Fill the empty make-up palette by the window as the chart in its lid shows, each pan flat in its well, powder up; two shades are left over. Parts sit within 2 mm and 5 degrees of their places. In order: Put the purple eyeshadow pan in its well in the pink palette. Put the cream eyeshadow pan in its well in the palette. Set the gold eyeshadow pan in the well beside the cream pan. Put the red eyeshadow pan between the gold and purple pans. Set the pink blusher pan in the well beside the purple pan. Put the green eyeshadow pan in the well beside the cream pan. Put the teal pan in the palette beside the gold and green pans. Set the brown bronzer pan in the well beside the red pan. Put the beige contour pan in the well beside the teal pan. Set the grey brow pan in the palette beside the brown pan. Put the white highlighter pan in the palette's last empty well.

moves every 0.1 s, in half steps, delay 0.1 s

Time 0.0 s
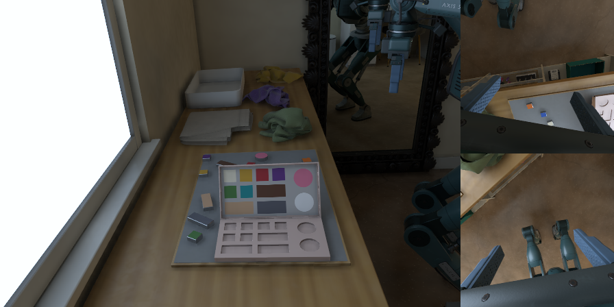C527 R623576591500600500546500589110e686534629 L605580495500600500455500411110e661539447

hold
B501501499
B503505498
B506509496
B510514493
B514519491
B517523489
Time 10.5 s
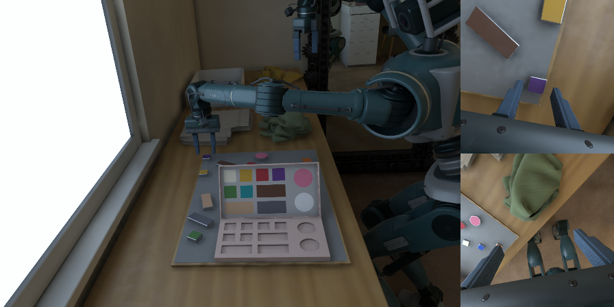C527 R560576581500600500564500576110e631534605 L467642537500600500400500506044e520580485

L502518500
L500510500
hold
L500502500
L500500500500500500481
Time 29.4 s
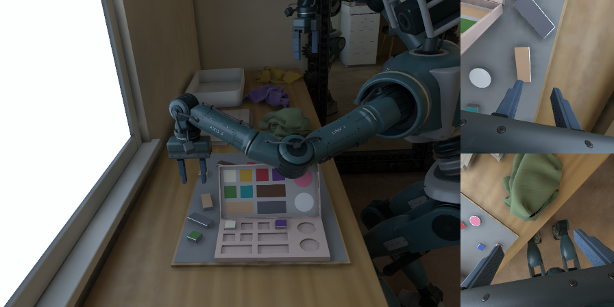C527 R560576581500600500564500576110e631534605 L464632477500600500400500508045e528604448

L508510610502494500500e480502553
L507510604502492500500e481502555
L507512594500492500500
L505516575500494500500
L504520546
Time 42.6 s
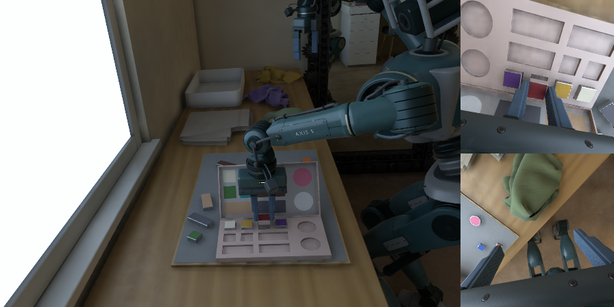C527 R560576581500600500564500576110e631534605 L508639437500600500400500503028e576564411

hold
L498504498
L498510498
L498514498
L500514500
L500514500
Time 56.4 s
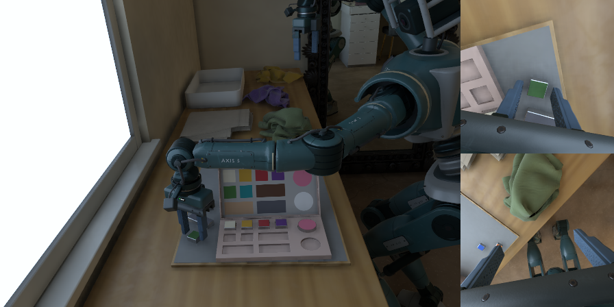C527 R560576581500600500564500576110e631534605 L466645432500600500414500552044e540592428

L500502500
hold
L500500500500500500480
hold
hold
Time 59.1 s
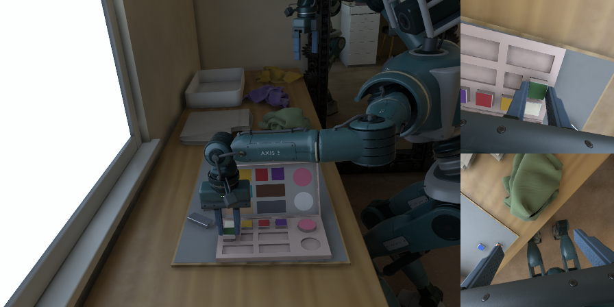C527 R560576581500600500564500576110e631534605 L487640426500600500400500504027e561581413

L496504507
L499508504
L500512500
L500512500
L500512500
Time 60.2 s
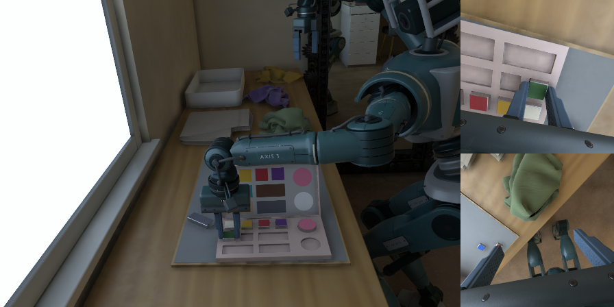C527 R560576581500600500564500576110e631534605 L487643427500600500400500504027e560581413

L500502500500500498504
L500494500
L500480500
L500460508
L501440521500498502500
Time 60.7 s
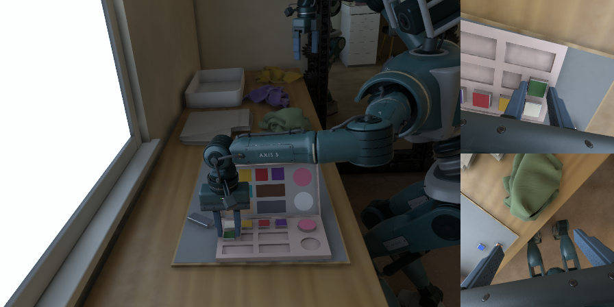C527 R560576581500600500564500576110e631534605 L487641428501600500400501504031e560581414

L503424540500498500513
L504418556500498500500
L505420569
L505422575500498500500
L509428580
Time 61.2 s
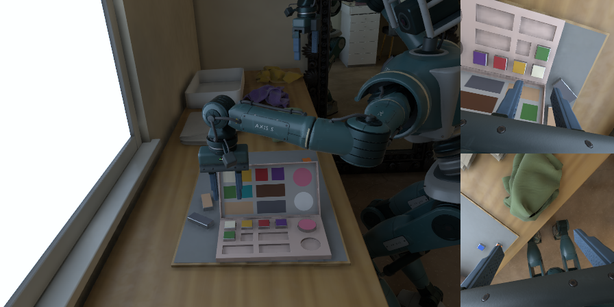C527 R560576581500600500564500576110e631534605 L488621440500600500400500502044e558581415

L510438584
L511456576
L508478557
L507494543
L506502536
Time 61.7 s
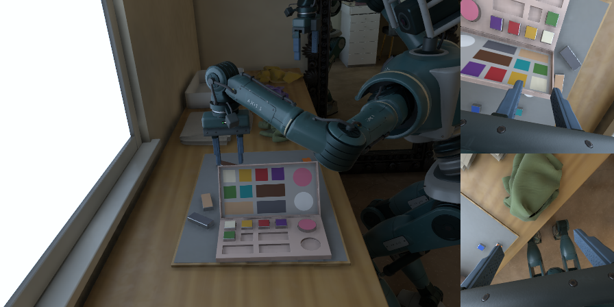C527 R560576581500600500564500576110e631534605 L490609458500600500400500502044e548586421

L506502536502498500500
L506502536
L509516551
L512538574
L515556587e474526525
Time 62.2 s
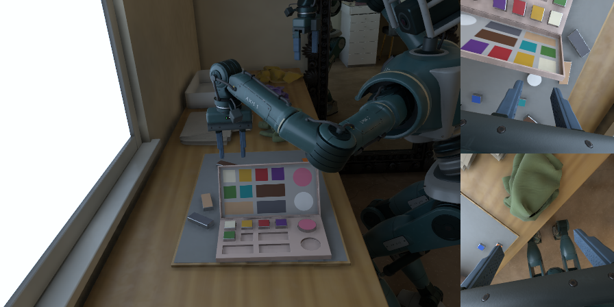C527 R560576581500600500564500576110e631534605 L492612470500600500400500501044e544588424

Re500504498 L515562587e471538530
L516566584e472544535
L516568582
L516564575502498500500
L514562567
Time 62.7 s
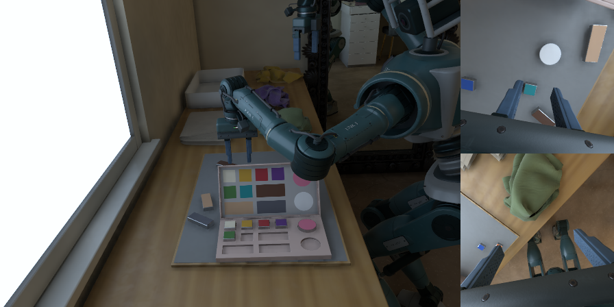C527 R560576581500600500564500576110e631534605 L496628492500600500400500501044e537597433

L510550547
L506538528
L502520511
hold
L500500500
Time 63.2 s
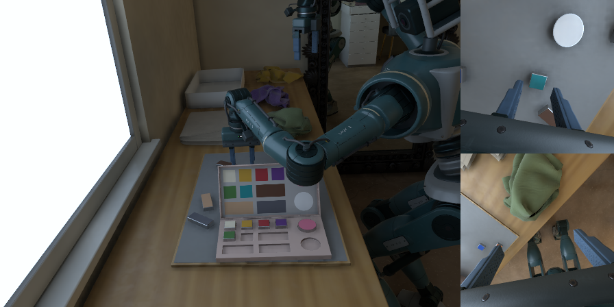C527 R560576581500600500564500576110e631534605 L498638501500600500400500500044e534603438

L500500500
hold
L498510498
L498522498
L498530498
L500528498
L500522498
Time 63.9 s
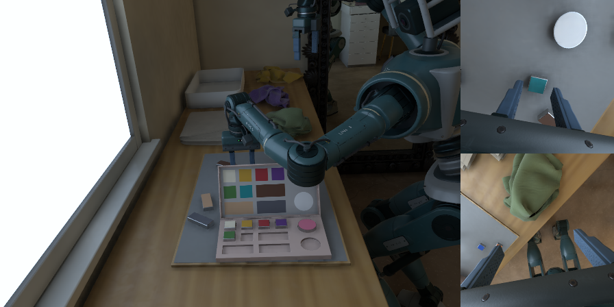C527 R560576581500600500564500576110e631534605 L498642500500600500400500500044e534604437

L500514500
hold
hold
L500500500500500500480
hold
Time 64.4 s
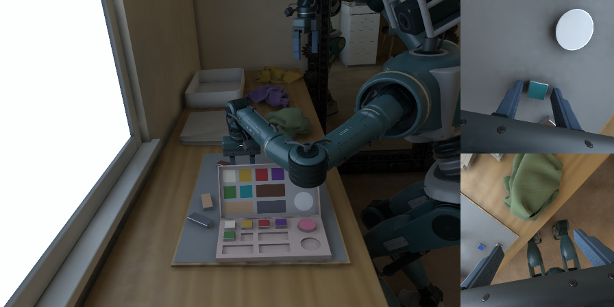C527 R560576581500600500564500576110e631534605 L498645500500600500400500500044e535604436

hold
hold
hold
L500490500
L500476498
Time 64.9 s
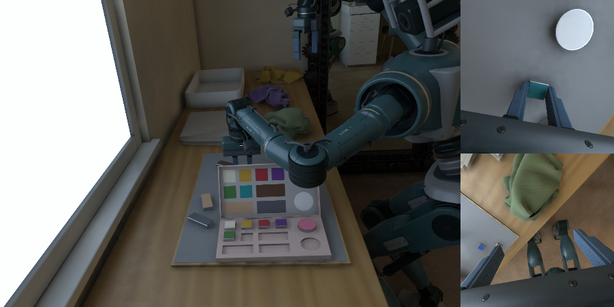C527 R560576581500600500564500576110e631534605 L498645500500600500400500500028e535604436

L498452489
L498430475
L498416456
L496414438
L495416425498502500500
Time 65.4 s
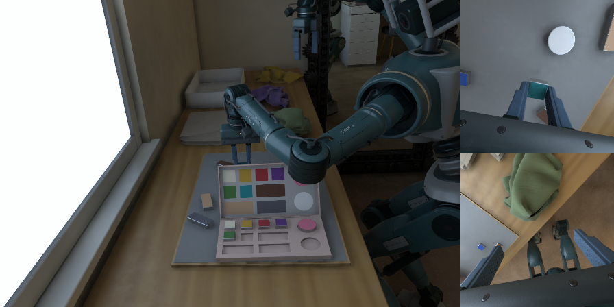C527 R560576581500600500564500576110e631534605 L498632495500600500400500500028e535600435

L496420419
L495426413
L494434408
L495448403
L497464395
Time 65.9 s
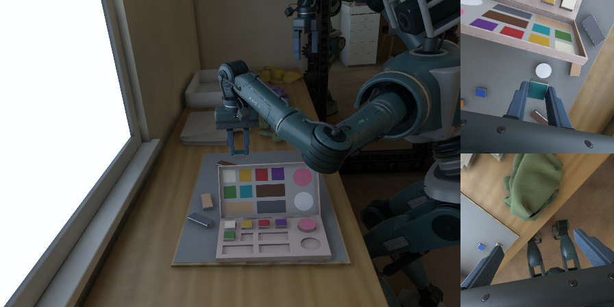C527 R560576581500600500564500576110e631534605 L496612474500600500400500501028e544588425

L500494393e578422456
L501524396498500500500e580424465
L503552404498502500500
L505572415
L505582423500502500500
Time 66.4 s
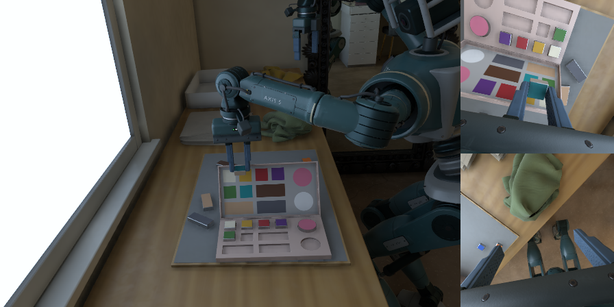C527 R560576581500600500564500576110e631534605 L496613448500600500400500502028e562571415

L504586427
L505582433500502500500
L503576443
L503558462500502500500
L501542480
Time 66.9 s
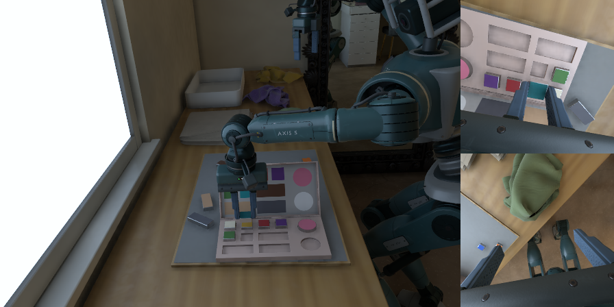C527 R560576581500600500564500576110e631534605 L497634430500600500400500503028e569570412

L501522494
L500510500
hold
hold
L500504500
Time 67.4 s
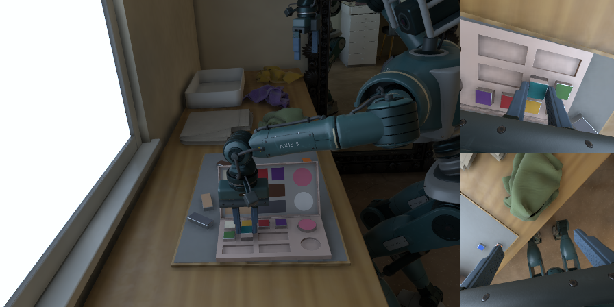C527 R560576581500600500564500576110e631534605 L497640427500600500400500503028e569571412

L500508500
L500512500
L500512500
L500512500
L500510500
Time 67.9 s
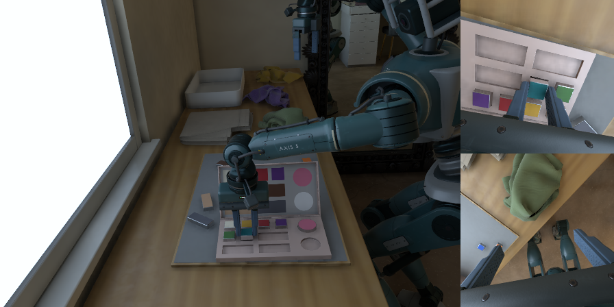C527 R560576581500600500564500576110e631534605 L497642427500600500400500503028e569571412

L500506500
hold
hold
L500500500500500500510
L500500500500500500504
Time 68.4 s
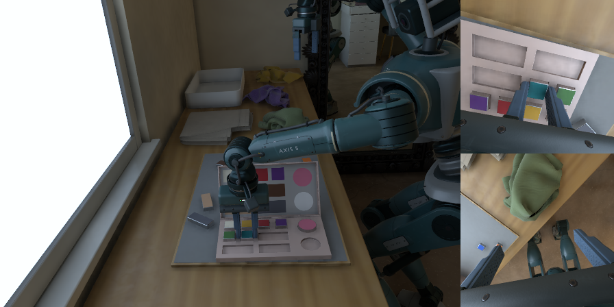C527 R560576581500600500564500576110e631534605 L497643427500600500400500503028e568571412

L500498500
L500486500
L498468502
L495446515
L489428530500502500540
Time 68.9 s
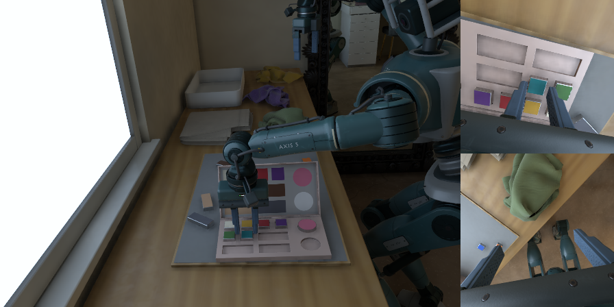C527 R560576581500600500564500576110e631534605 L497639427500600500400500503032e569571412

L482418551498502500540
L479418567498504500540
L478422579500504500540
L479424583502506500533
L480434588500508500500e436532529
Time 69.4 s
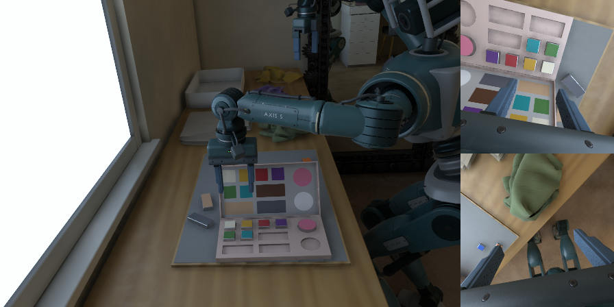C527 R560576581500600500564500576110e631534605 L493618443500600500400500507066e563572414

L482446590500510500500e428540537
L486472569500508500500e443536532
L493492539500506500500e467530519
L497500524502504500500
L497500522502504500500
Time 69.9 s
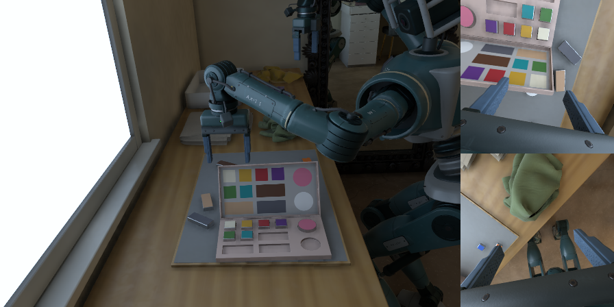C527 R560576581500600500564500576110e631534605 L490609459500600499401500514086e548581421

L497502522500504500500
L498504518500504500500e487518513
Re502502500 L498502518e495494505
L498502520500504500500e502472502
L497500522500506500500e501464504
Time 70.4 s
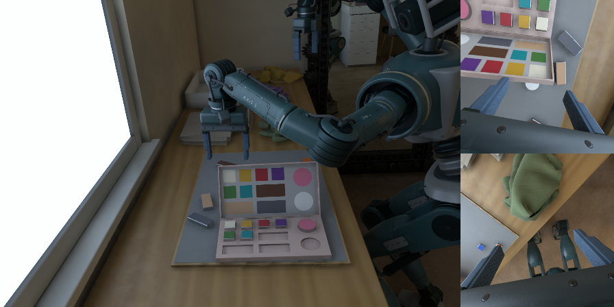C527 R560576581500600500564500576110e631534605 L489609465500600500401500516086e545585424

L497500524
L497510540500508500500
L494524570500516500500
L493536595500522498500
L491544605502522498500
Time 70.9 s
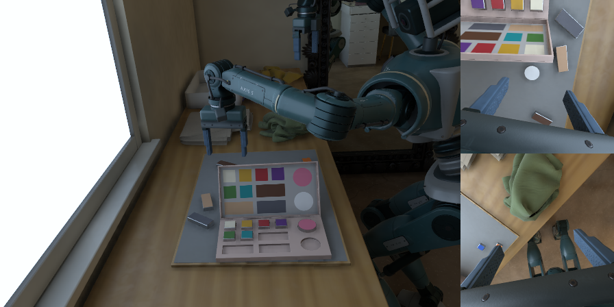C527 R560576581500600500564500576110e631534605 L488612477500600499403500526086e544572427

L491548603502522500500
L491552601502522500500
L493554601502524500500
L492556599502522500500
L491556592502520500500
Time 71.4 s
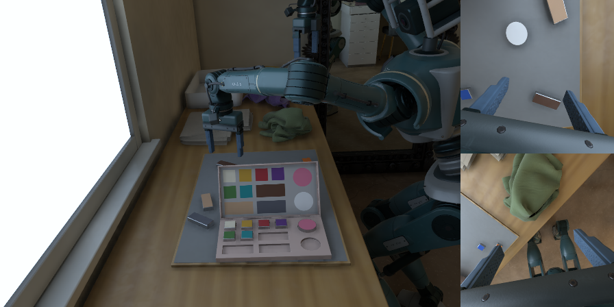C527 R560576581500600500564500576110e631534605 L486626504501600499411501545086e535559446

L492554580502518500500
L494546562502514502500
L495536538502508502500
L498522518
hold
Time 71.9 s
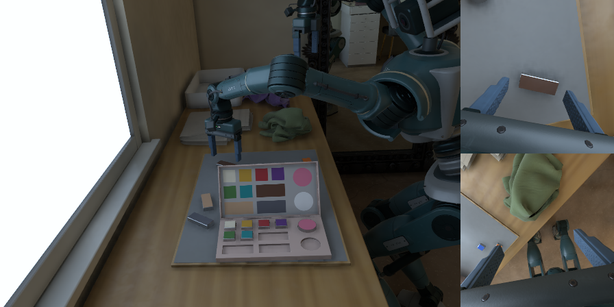C527 R560576581500600500564500576110e631534605 L485638521500600499417501556086e528559463

hold
hold
hold
L500512502500502500500
L499526506
L499530506
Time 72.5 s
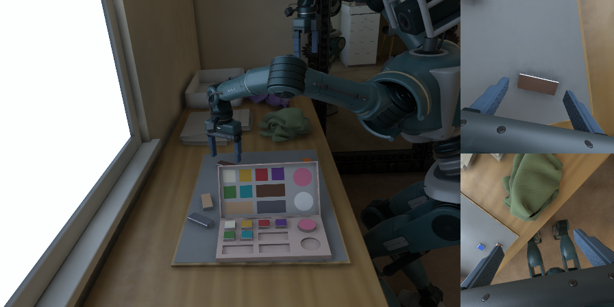C527 R560576581500600500564500576110e631534605 L485639521500600500417500556086e527560464

L500526502
L500518500
L500512500
L500504500
hold
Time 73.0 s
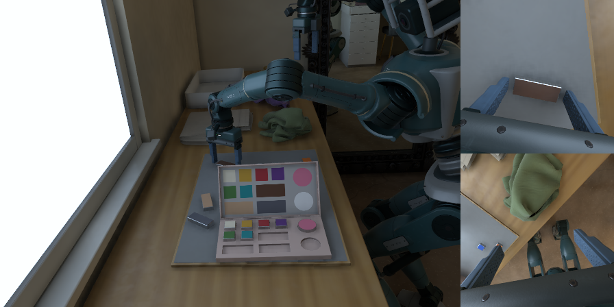C527 R560576581500600500564500576110e631534605 L485645522500600500417500556086e526562466

L500498500500500500481
L500500500
hold
hold
hold
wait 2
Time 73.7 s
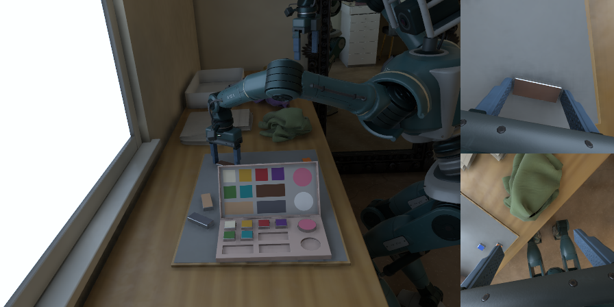C527 R560576581500600500564500576110e631534605 L485645522500600500417500556073e526562466

hold
L500498500
L500486500500500500497
L501470496
L504450480500498500500
L509436461500494500500
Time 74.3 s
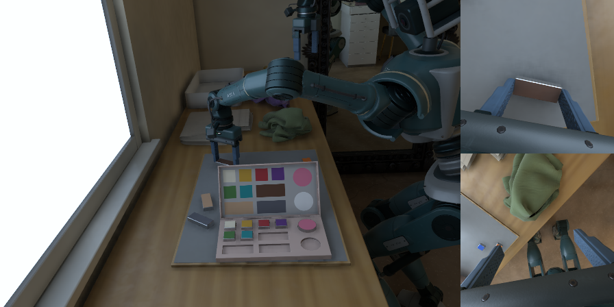C527 R560576581500600500564500576110e631534605 L485642522500600500417500556070e527561465

L515434436500490500500
L519438418500488500500
L521444406500486500500e543504409
L522446404500484500500
L522448404498482500500
